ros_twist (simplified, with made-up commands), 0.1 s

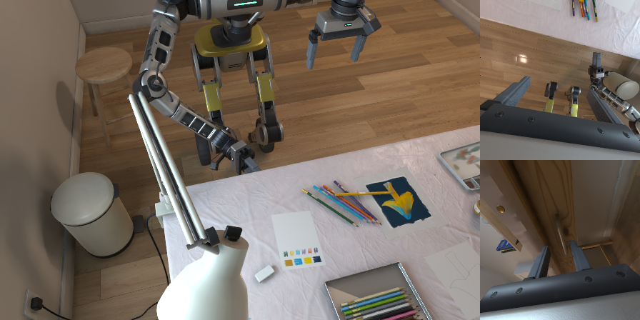R 563 -71 41, 93 38 1, 1 0 -100, 39. L 493 124 391, 0 0 -100, 0 -100 0, 110. Camera 1116 -276 893, -59 15 -79, 25 97 0

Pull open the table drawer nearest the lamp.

right_twist: {linear: {x: 0.033, y: 0.008, z: -0.008}, angular: {x: 0.00, y: 0.00, z: 0.00}}
right_gripper: {position: 0.039}
left_twist: {linear: {x: 0.000, y: 0.001, z: 0.000}, angular: {x: 0.00, y: 0.00, z: 0.00}}
left_gripper: {position: 0.110}
